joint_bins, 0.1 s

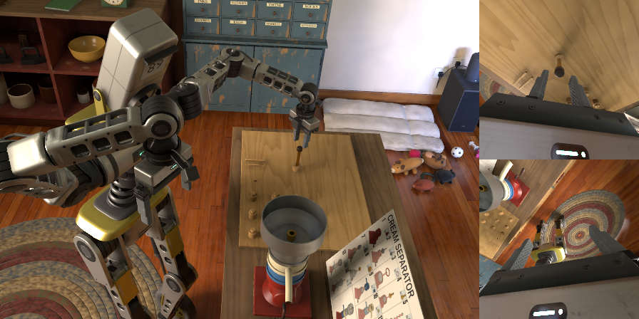R joints 158 36 -121 91 -39 105 -134, 354 -192 1330, 0 0 -100, 0 -100 0, 110. L joints 101 103 -113 88 -92 77 55, 268 606 932, 0 0 -100, 94 -34 0, 41. Torso joints 467. Base. Camera 840 -676 2036, -41 63 -66, 82 57 4

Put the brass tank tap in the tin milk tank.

128 128 128 128 128 128 128 255 128 128 128 128 128 128 128 94 128 128 128 128
